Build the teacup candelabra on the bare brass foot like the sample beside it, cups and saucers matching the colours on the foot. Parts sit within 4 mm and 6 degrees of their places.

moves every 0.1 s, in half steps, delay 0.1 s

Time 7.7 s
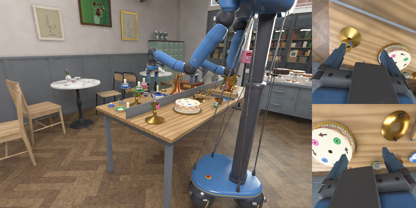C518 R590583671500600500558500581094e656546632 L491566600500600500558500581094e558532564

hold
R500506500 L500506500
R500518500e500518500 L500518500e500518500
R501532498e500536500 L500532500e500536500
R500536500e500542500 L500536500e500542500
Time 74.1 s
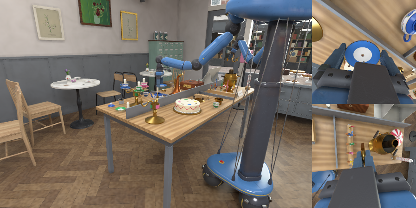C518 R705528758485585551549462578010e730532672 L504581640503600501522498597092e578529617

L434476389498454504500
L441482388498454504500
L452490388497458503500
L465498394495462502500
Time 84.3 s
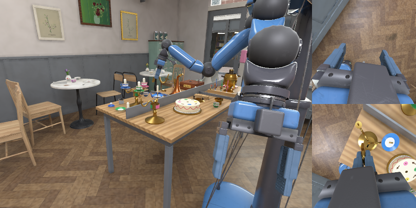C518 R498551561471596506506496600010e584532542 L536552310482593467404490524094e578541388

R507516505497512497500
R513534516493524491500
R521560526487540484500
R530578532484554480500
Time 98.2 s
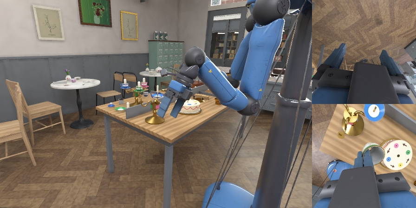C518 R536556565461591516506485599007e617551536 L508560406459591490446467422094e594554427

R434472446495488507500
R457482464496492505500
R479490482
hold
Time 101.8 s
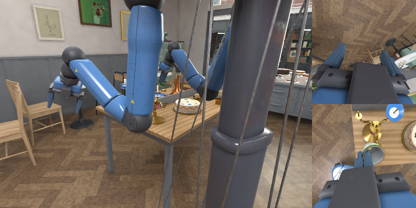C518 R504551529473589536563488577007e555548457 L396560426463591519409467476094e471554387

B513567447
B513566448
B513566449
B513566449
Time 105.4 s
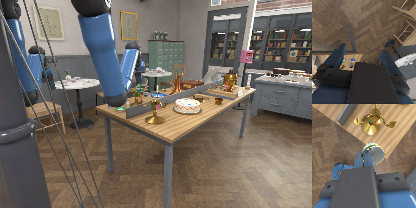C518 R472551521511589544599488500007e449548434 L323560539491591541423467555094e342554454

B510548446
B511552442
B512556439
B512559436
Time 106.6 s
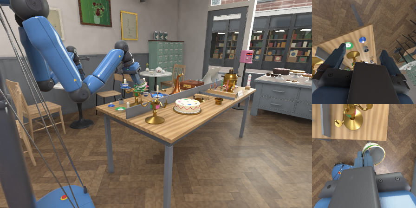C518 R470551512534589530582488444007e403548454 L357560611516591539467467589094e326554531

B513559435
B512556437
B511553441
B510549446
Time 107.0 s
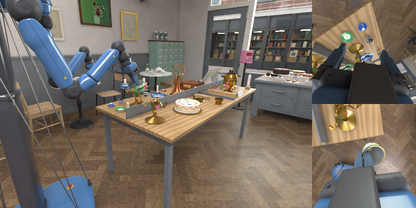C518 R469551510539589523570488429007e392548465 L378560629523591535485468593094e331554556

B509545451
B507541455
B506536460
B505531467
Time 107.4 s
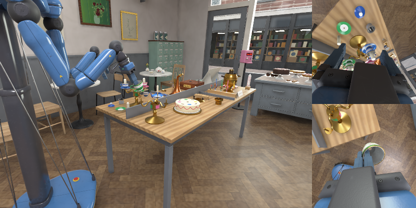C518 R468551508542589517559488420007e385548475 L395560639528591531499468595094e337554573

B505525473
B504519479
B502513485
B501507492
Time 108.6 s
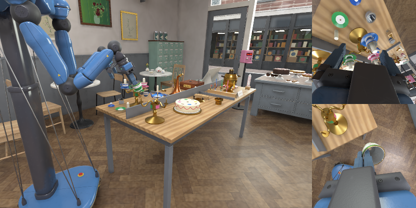C518 R467551507543589513551488415007e382548480 L405560644530591529507468594094e341554582

L498562458482492512500
L498584449476486516500
L500604450475482518500
L503612458475482518500
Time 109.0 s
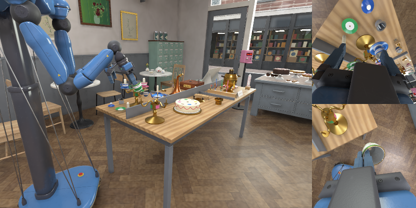C518 R467551507543589514551488415007e382548480 L405576634519597517503483598094e339554579

L508616471478488517500
L513616484482496516500
L517614496489512515500
L517610505495524513500
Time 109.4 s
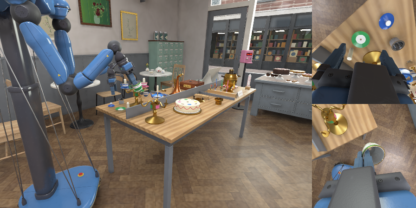C518 R467551507543589514551488415007e382548480 L408602629505600502498498600094e342554581

L514598508497522507500
L508582506499512502500
L503562503500504500500
L500542500
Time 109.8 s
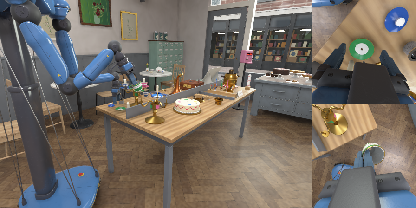C518 R467551507543589514551488415007e382548480 L410623630499600500511500599094e346554584

L500522500
hold
hold
hold
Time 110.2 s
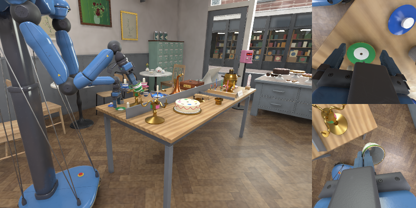C518 R467551507543589514551488415007e382548480 L410627630500600500511500599094e347554584

L497512497
L495526496
L497534497
L501532498
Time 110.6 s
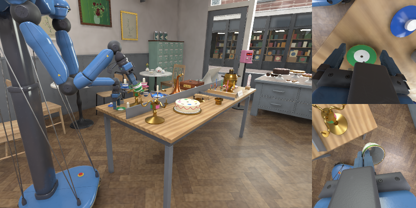C518 R467551507543589514551488415007e382548480 L410632630500600500511500599094e347554584

L510522498
L519508497
L525500498
L523500497
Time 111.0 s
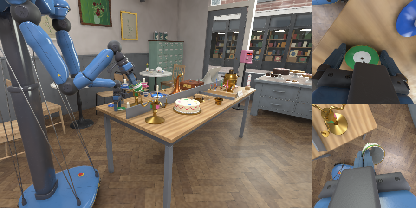C518 R467551507543589514551488415007e382548480 L413635629500600500511500599094e350553586

hold
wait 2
L500498500500500500494
hold
hold
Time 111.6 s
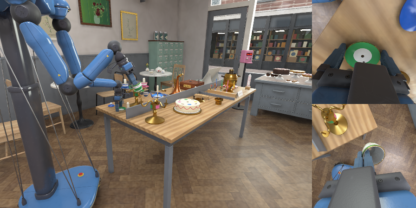C518 R467551507543589514551488415007e382548480 L415635629500600500511500599094e351553587

L500500500
hold
hold
hold
hold
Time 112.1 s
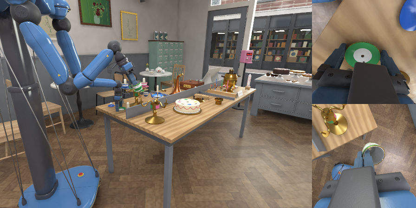C518 R467551507543589514551488415007e382548480 L415635629500600500511500599093e351553587

L500488500
L500476500
L500472500
L500470500
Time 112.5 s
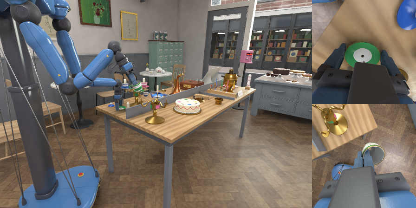C518 R467551507543589514551488415007e382548480 L415631629500600500511500599093e350553586

L500456500
L498442499500502500500
L492440494500510500500
L486444487499522502500
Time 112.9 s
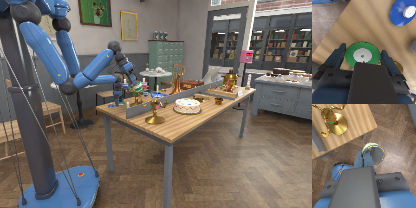C518 R467551507543589514551488415007e382548480 L414620628500600500514500599093e348553584

L478452480503546503500
L472460473505566504500
L476462470505576504500
L489460469505580504500
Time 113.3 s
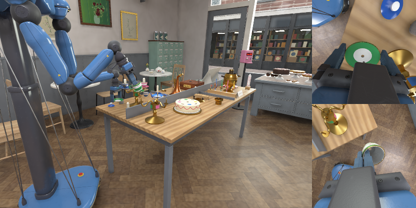C518 R467551507543589514551488415007e382548480 L410610623498600504556498583093e342554580

L508458471504580506500
L530458471502580505500
L554458471501578503500
L573458470502574501500
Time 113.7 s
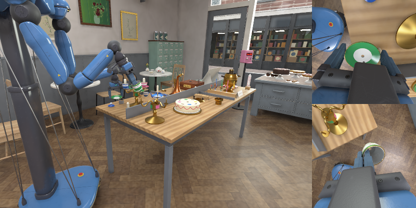C518 R467551507543589514551488415007e382548480 L415601617499600507593498536093e344554580

L590458467500570500500
L602458461500566500500
L608456455501558498500
L608458450499552497500
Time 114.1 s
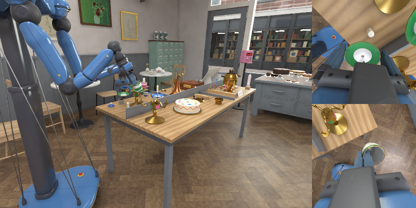C518 R467551507543589513551488415007e382548480 L437592608503600508599499487093e360551583

L605460447499548497500
L602460444499544497500
L598460438498540499500
L594460433496538498500
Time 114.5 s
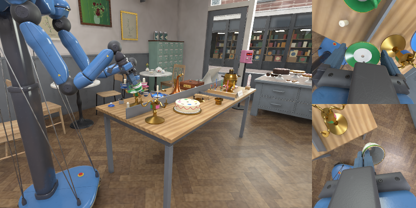C518 R467551507543589513551488415007e382548480 L460583596505600506589498455093e380544583

L588464431496536500500
L579470432497534501500
L565480434497532503500
L553490438497532503500
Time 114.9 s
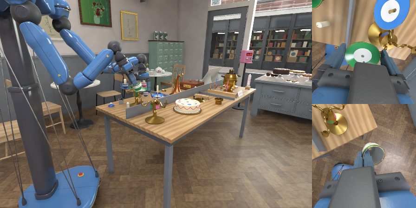C518 R467551507543589513551488415007e382548480 L478577581505600502574498433093e396533578

L536500450498528504500
L522508464498520506500
L510508481498512504500
hold
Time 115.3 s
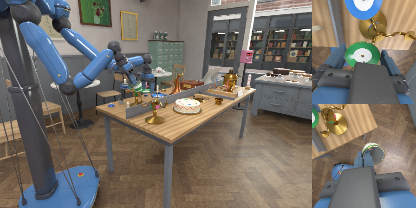C518 R467551507543589514551488415007e382548480 L484578573501600500562499422093e403526575

hold
hold
hold
L488500488
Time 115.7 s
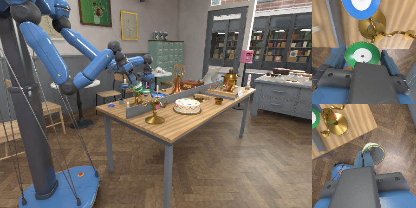C518 R467551507543589514551488415007e382548480 L484578573502600500562499422093e403526575

L473502476
L466504468
L464504467499500502500
L468506473
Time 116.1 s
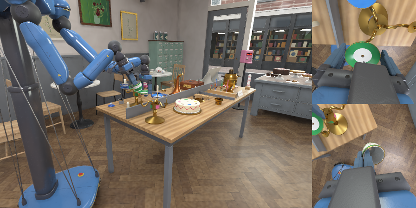C518 R467551507543589514551488415007e382548480 L477579567502600500562499422093e397531573

L476512479
L488518488
L495522496
L498520499
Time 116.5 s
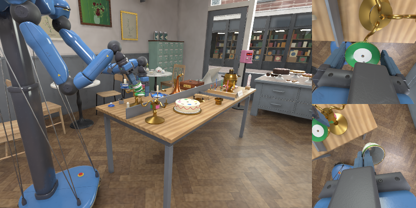C518 R467551507543589514551488415007e382548480 L474583564501600500562499422093e394534572

L500514500
L500510500
L500508500
hold
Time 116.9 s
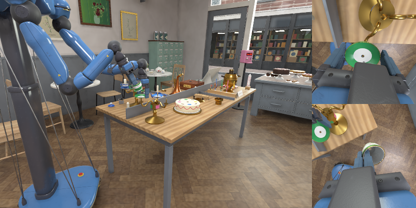C518 R467551507543589514551488415007e382548480 L474586564501600500562499422093e394534572

hold
L500500500
hold
hold
hold
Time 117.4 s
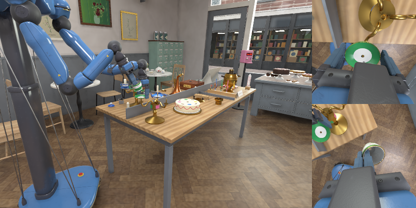C518 R467551507543589514551488415007e382548480 L474586564501600500562499422093e394534572

L500508500
L500518500
L500524500
L500524500
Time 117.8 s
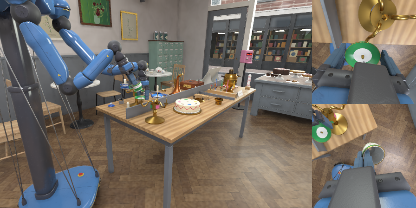C518 R467551507543589514551488415007e382548480 L474590564501600500562499422093e394534572

L498522499
L498520499500500500510
L500512500
hold
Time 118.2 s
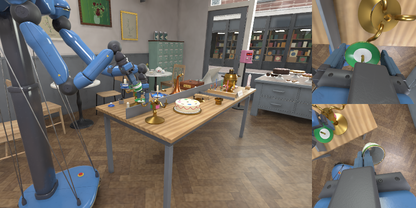C518 R467551507543589514551488415007e382548480 L474594564501600500562499422093e394534572

hold
hold
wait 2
L506492507
L512482512
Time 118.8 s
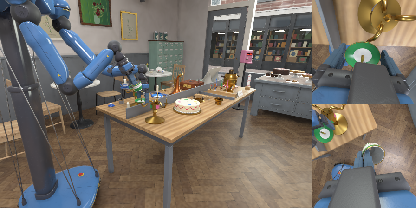C518 R467551507543589514551488415007e382548480 L474594564501600500562500422094e395534572

L513466510
R501500503 L508454508500500500460
R506508516498498504500 L504444510500500500460
R515516532495494507500 L503438519499498497460
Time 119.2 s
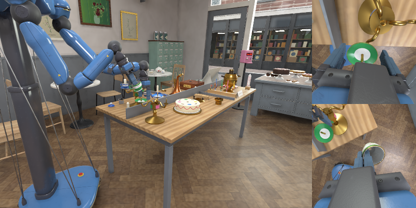C518 R467552508543589513552488415007e383548481 L477586566501600500562499422094e397532573

R525528554491488511500 L505442539497494497500
R531538574489486515500 L509450560497490497500
R530542593487484516500 L513448586498486495460
R524544602484480517500 L514444606499480491460
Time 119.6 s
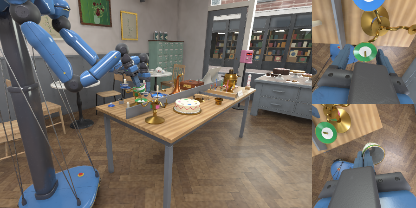C518 R473559521533594510560488421007e391543489 L478573576504600499566496425057e398531578

R514542606483478519500 L513442617499478491468
R501538605483478519500 L513442618501476492500
R491532598482480516500 L513442618504476491500
R485526587483482514500 L511446618504476491500
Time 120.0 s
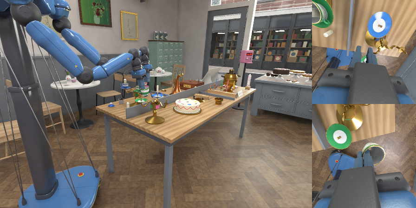C518 R475568544518598501573487433007e401532503 L481561602511599500578491438018e400527590

R483516565486484512500 L510446613505476489500
R488510543491490507500 L511448602505480489500
R493504521497494503500 L507458575503486493500
L506470548502490494500
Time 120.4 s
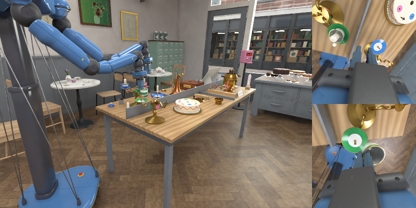C518 R472572557511599493580487442007e403525512 L483549626518598505586486451018e403522600

L502484520
L500494504503498499500
hold
hold
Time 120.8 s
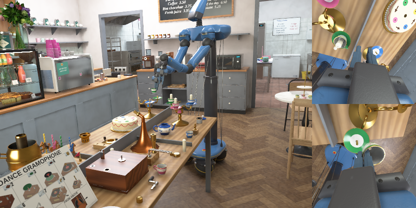C513 R496615891488599503405487529007e548569955 L508590817483598487403486517018e575564870

hold
hold
hold
R501500498
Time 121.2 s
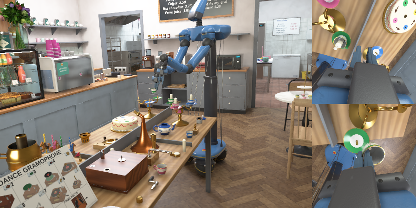C513 R496615890488599503405487530007e548569955 L508590817483598487403486517018e575564870

hold
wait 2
R516500490499502502500
R531502479499504502500
R535506478
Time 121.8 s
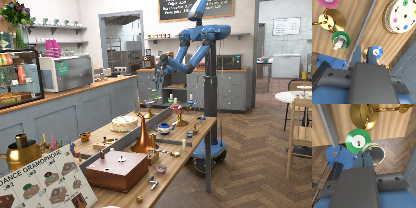C513 R500616888487599502406487531007e549569954 L507590817483598487403486517018e575564870

R531508479499502502500
R520516486
R509522492
R501520498
